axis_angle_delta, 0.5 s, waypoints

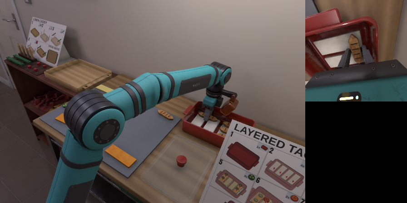R 860 91 31, 0 0 -100, 93 37 0, 35. Camera 208 -360 620, 48 67 -57, 82 -56 3

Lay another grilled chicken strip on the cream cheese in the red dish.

position: 0.0 0.0 2.3; gripper: 3.3
